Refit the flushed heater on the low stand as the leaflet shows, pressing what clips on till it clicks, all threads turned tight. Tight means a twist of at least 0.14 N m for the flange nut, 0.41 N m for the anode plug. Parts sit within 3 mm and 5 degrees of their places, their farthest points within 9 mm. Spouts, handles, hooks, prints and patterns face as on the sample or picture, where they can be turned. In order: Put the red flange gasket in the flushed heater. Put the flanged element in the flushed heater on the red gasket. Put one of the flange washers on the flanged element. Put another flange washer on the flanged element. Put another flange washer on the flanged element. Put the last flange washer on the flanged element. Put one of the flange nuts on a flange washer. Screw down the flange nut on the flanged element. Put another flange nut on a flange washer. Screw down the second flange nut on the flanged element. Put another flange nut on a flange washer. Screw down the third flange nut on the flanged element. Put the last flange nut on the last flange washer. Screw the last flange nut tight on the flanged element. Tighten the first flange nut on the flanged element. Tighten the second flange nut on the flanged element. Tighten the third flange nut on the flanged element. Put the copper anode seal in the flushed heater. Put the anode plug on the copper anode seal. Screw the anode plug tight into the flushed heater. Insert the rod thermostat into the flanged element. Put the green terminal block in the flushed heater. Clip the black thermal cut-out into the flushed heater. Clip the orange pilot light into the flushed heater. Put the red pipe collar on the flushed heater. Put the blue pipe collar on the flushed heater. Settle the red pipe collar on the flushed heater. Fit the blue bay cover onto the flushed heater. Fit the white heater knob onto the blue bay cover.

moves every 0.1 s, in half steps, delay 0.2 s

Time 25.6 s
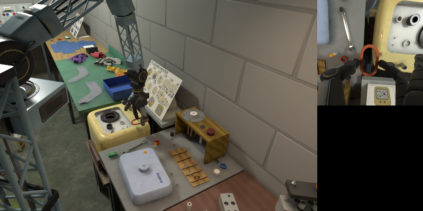C532 R473691531500600500448500585051t500459676i530621660m500533678r470617663e438511508

R397498586500502500500
R397498586500502500500
R397502586
R398506588500502500500
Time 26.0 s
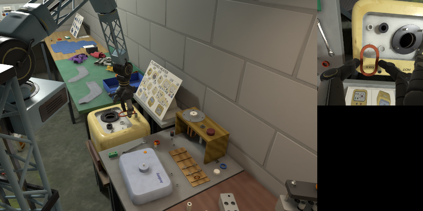C532 R452690549501600500450500586051t500459676i530621660m500533678r470617663e419512519

R400516585
R406528579498502501500
R428544560
R452554542
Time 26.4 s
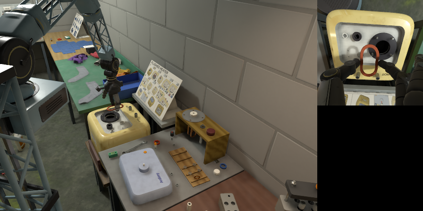C532 R432691566501600500451500587051t500459676i530621660m500533678r470617663e399516526

R475552521
R491542509
R499526503
hold
